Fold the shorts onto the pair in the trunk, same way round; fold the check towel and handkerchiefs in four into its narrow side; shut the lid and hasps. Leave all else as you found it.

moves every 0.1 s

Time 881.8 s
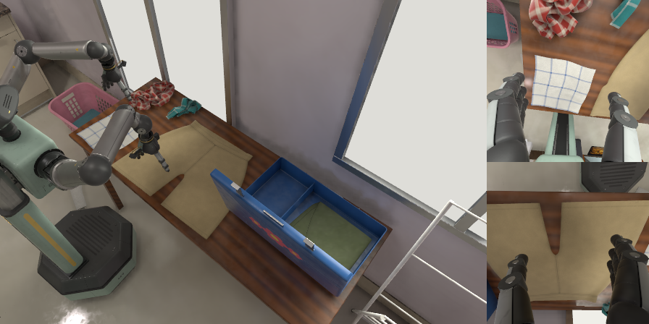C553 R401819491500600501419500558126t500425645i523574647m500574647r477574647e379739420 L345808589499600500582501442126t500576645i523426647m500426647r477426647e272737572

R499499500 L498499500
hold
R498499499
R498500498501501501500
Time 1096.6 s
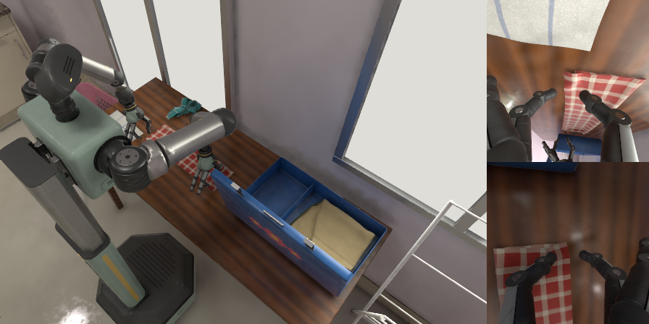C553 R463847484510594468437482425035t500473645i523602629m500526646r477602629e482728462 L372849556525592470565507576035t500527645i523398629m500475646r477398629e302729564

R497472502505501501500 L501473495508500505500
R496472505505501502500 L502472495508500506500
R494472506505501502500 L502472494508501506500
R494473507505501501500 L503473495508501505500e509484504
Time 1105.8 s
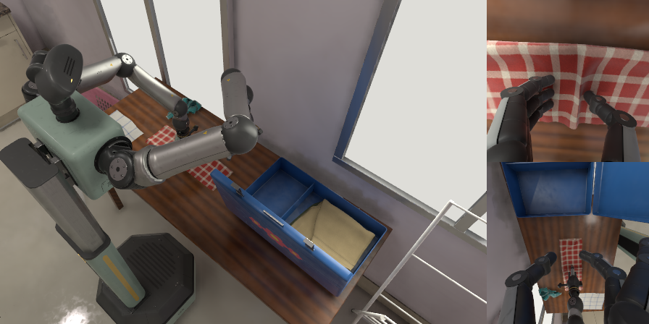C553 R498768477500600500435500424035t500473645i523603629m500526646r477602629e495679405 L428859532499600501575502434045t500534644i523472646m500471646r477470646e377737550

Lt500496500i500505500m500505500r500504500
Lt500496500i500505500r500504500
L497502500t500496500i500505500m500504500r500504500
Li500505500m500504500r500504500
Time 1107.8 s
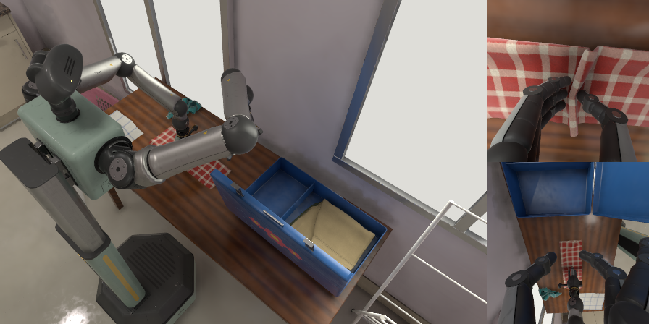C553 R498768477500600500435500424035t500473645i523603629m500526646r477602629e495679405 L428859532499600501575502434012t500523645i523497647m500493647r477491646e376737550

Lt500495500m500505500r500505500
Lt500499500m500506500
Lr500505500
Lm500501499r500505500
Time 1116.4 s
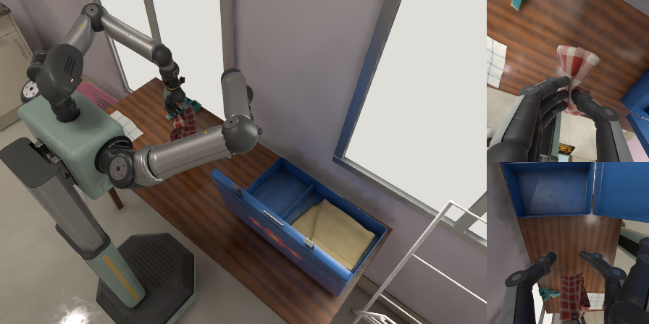C553 R498768477500600500435500424035t500473645i523603629m500526646r477602629e495679405 L428787532500600500593500464002t500513646i523494646m500494645r477494645e363688556

L499492499500490500500e500497499
L499492499500489500500e501499499
L499493499499489500500e499499500
L499493499499490500500
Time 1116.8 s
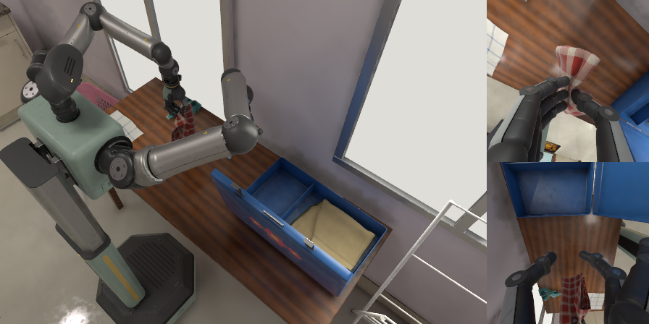C553 R499768477500600500435500424035t500473645i523603629m500526646r477602629e495679405 L428784532500600500598500480002t500513646i523494646m500494645r477494645e362687555

L499493499500490500500
L499493498500489500500e502493496
L499493497500489500500e502488494
L499493497500490500500e502493496
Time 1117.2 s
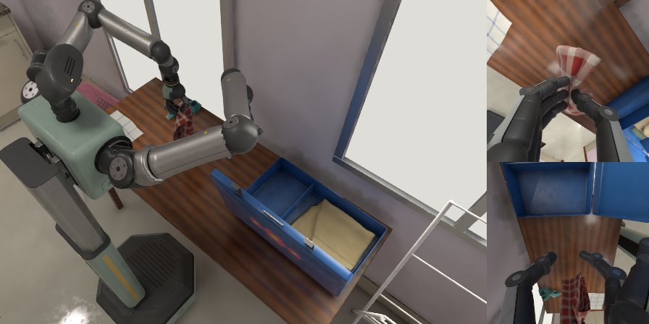C553 R498768477500600500435500424035t500473645i523603629m500526646r477602629e495679405 L428781531500600500600500496002t500513646i523494646m500494645r477494645e362683554

L499494497500490500500e501497498
L499494498500490500500
L500494498500490500500
L500495497500490500500
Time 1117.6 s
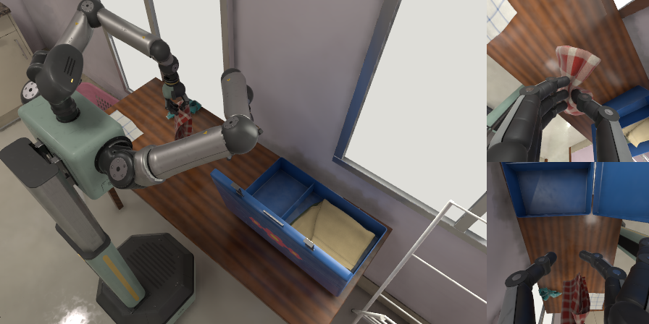C553 R498768477500600500435500424035t500473645i523603629m500526646r477602629e495679405 L429779530500600500599500512002t500513646i523494646m500494645r477494645e362682553

L499495497500489500500
L499495497500489500500e501495497
L500495497500490500500e502489494
L500495496500490500500e502492495
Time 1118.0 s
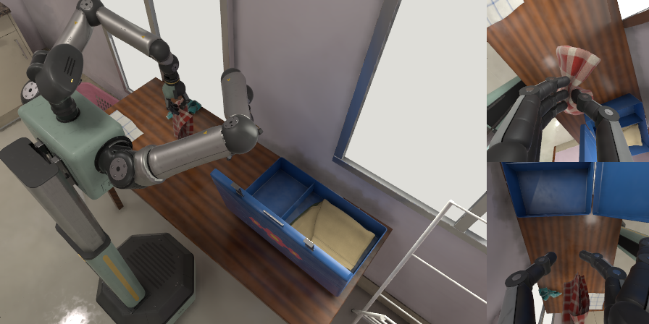C553 R498768477500600500435500424035t500473645i523603629m500526646r477602629e495679405 L429777529500600500597500526002t500513646i523494646m500494645r477494645e363680552

L499495496500490500500e502498498
L500495496500490500500e502501500
L500496497500489500500e502501500
L500497497500489500500e503501499
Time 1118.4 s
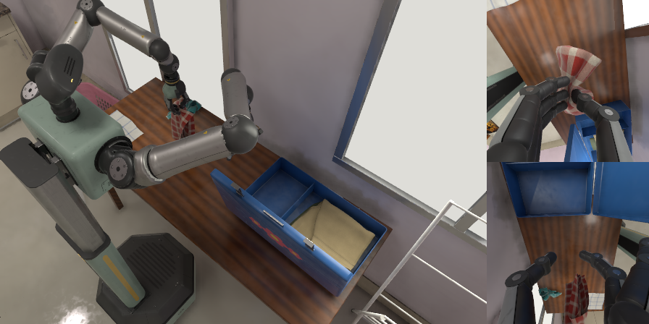C553 R499768477500600500435500424035t500473645i523603629m500526646r477602629e495679405 L430775527500600500590500543002t500513646i523494646m500494645r477494645e364679551

L500496496500490500500
L500496495500490499500
L500497495500490499500
L500497496499490500500
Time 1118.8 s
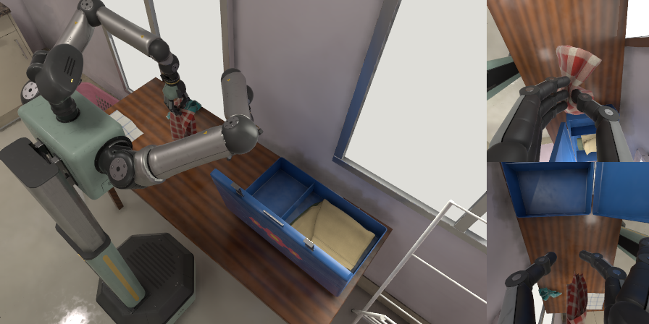C553 R498768477500600500435500424035t500473645i523603629m500526646r477602629e495679405 L431774525500600500583500556002t500513646i523494646m500494645r477494645e364679551

L500497496499490500500e504495495
L500498495500489500500e504490492
L500497495500489500500e504494494
L500497495500490500500
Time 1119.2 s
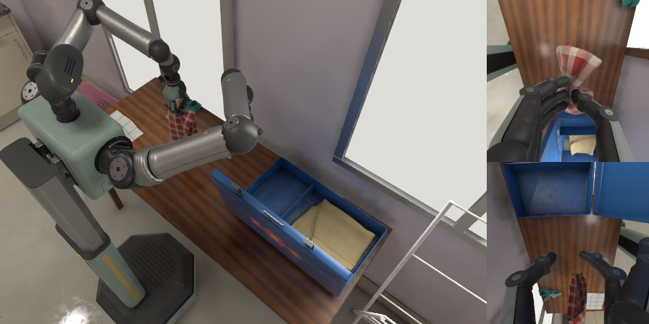C553 R499768477500600500435500424035t500473645i523603629m500526646r477602629e495679405 L431773524500600500573500568002t500513646i523494646m500494645r477494645e365677549

L501498495500490500500
L500499495500490500500m500505497
L500499495500491500500
L500499496500492500500
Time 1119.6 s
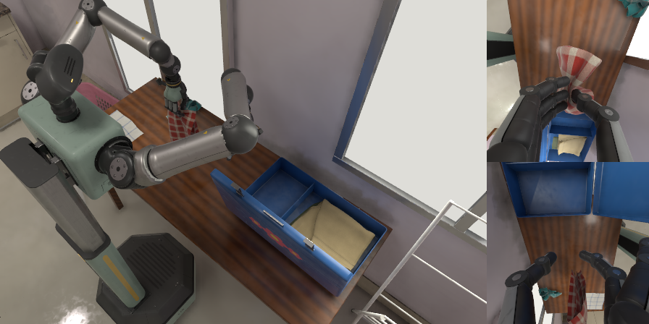C553 R499768477500600500435500424035t500473645i523603629m500526646r477602629e495679405 L432773521500600500561500579002t500513646i523494646m500494645r477494645e367677548

L500499496500493500500m500506497
L500499497500494499500
L499499498500496499500
L498499499500497500500
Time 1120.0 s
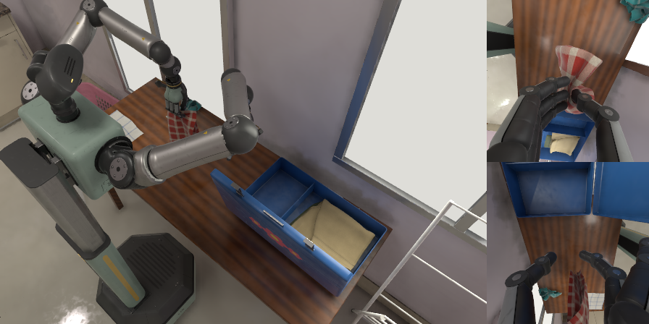C553 R499768477500600500435500424035t500473645i523603629m500526646r477602629e495679405 L433773520500600500555500584002t500513646i523494646m500494644r477494645e367678548

L498499499
hold
hold
hold
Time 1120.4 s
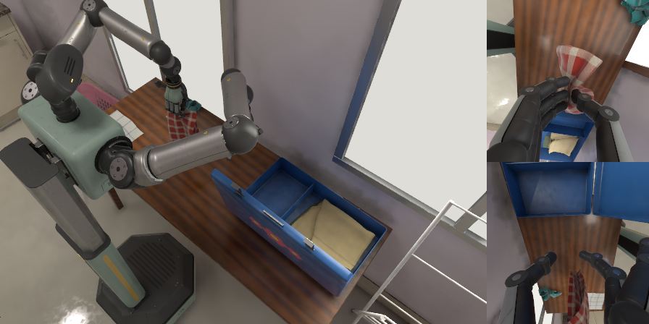C553 R499768477500600500435500424035t500473645i523603629m500526646r477602629e495679405 L433773520500600500554500584002t500513646i523494646m500494644r477494645e368678548

hold
hold
hold
hold
hold
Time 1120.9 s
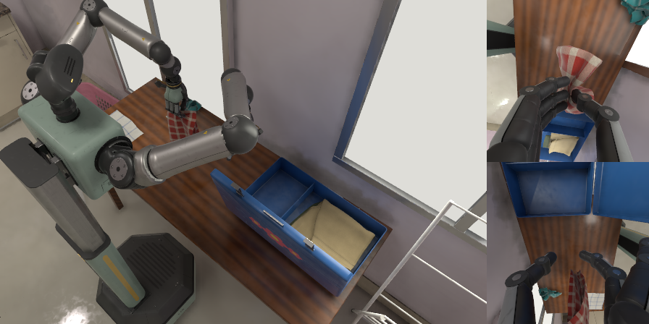C553 R499768477500600500435500424035t500473645i523603629m500526646r477602629e495679405 L433773520500600500554500584002t500513646i523494646m500494644r477494645e368678548

hold
hold
hold
hold
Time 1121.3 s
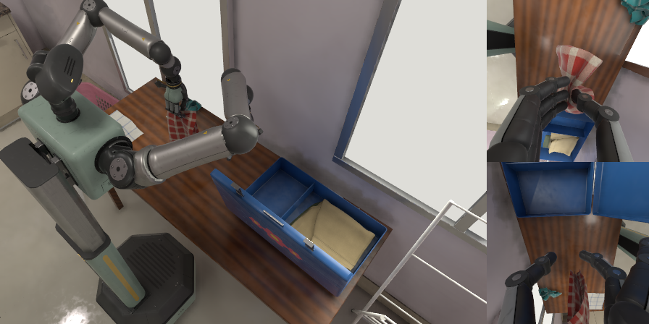C553 R499768477500600500435500424035t500473645i523603629m500526646r477602629e495679405 L433773520500600500554500584002t500513646i523494646m500494645r477494645e368678548

hold
hold
hold
hold
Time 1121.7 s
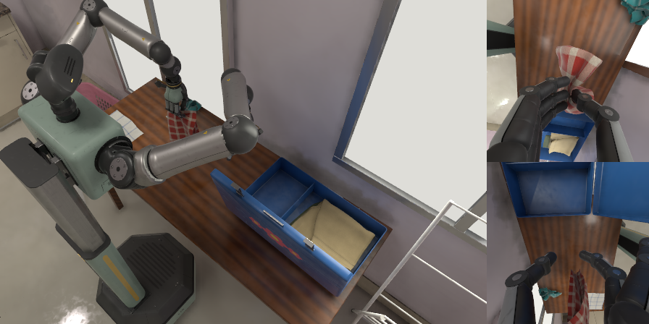C553 R499768477500600500435500424035t500473645i523603629m500526646r477602629e495679405 L433773520500600500554500584002t500513646i523494646m500494644r477494645e368678548

hold
hold
hold
hold
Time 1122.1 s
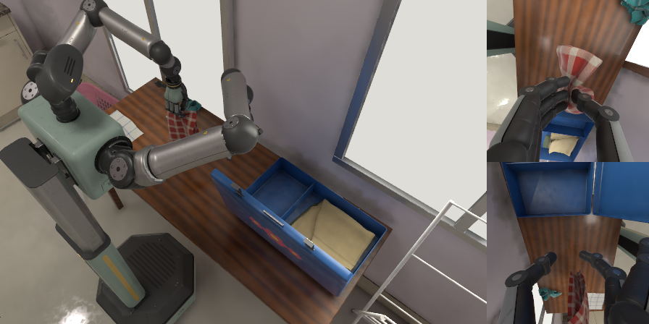C553 R499768477500600500435500424035t500473645i523603629m500526646r477602629e495679405 L433773520500600500554500584002t500513646i523494646m500494644r477494645e368678548

hold
hold
hold
hold
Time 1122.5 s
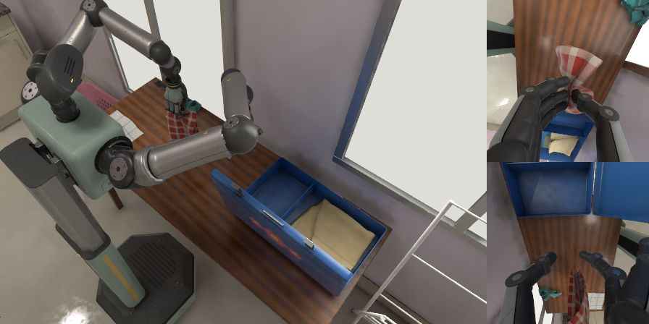C553 R499768477500600500435500424035t500473645i523603629m500526646r477602629e495679405 L433773520500600500554500584002t500513646i523494646m500494644r477494645e368678548

hold
hold
B501497499
B502490497
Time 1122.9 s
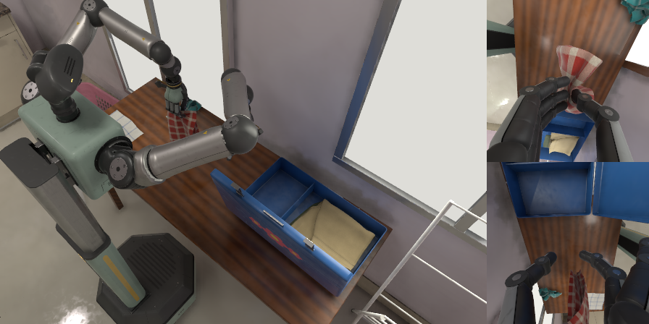C553 R499768477500600500435500424035t500473645i523603629m500526646r477602629e496679405 L433773520500600500554500584002t500513646i523494646m500494645r477494645e368678548

B504481495
B506472493
B508464491
B510457489
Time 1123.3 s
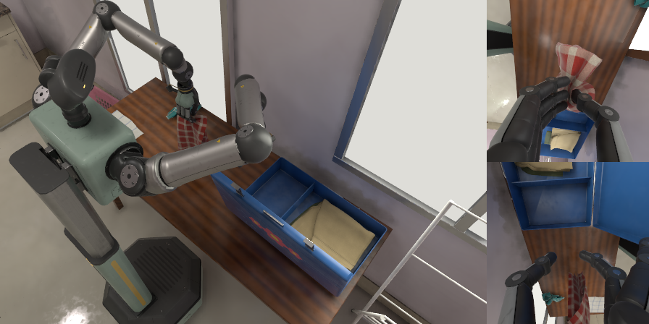C553 R512768467500600500433500426035t500473645i523603629m500526646r477602629e505679396 L448773512500600500556500583002t500513646i523494646m500494644r477494645e381678542

B511451487
B512446486
B513442485
B513439484
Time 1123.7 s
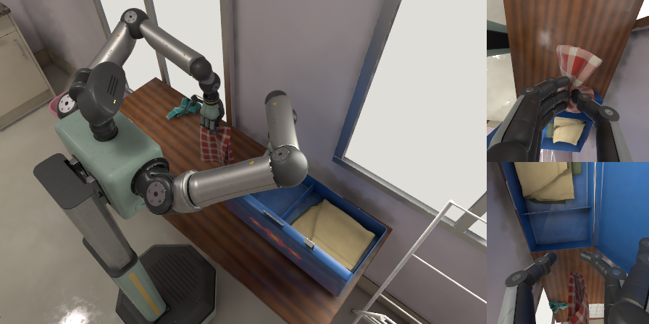C553 R536768448500600500430500429035t500473645i523603629m500526646r477602629e525679379 L473773496500600500560500580002t500513646i523494646m500494644r477494645e407678530

B513438484
B513438484
B513440485
B512443485
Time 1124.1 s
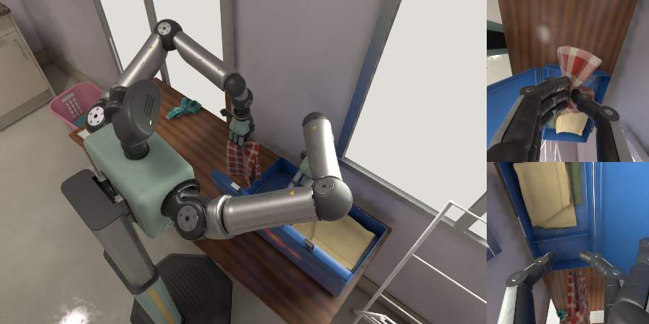C553 R558768428500600500427500432035t500473645i523603629m500526646r477602629e547679357 L498773478500600500563500578002t500513646i523494646m500494644r477494645e436678514

B512447486
B511453488
B509458489
B507467491
